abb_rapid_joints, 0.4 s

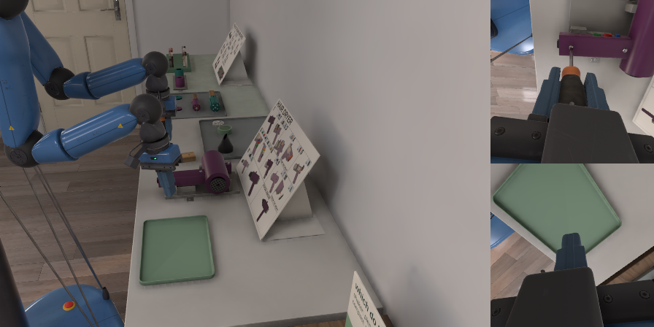R joints 33 -10 126 -1 -105 -70, 341 -391 186, 14 -11 -98, 58 -80 17, 0. L joints -44 25 86 -1 -111 104, 439 -131 210, 1 1 -100, 86 -50 1, 30. Torso joints 843. Base. Camera -22 -1294 802, 48 73 -49, 84 -55 1
T_ROB_R: MoveAbsJ [33.4,-10.2,125.6,-0.6,-105.2,-70.0], vmax, fine, tool0;
T_ROB_R: g_MoveTo 0.0;
T_ROB_L: MoveAbsJ [-44.4,25.1,85.8,-0.8,-110.6,103.8], vmax, fine, tool0;
T_ROB_L: g_MoveTo 30.2;
Set_torso [843.0];
Set_base [0.0,0.0,0.0];

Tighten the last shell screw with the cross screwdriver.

T_ROB_R: MoveAbsJ [33.4,-10.0,125.3,-0.7,-105.3,-69.9], vmax, fine, tool0;
T_ROB_L: MoveAbsJ [-44.1,25.1,84.4,-0.7,-109.5,108.2], vmax, fine, tool0;
T_ROB_L: g_MoveTo 0.0;
Set_base [0.0,0.2,0.0];
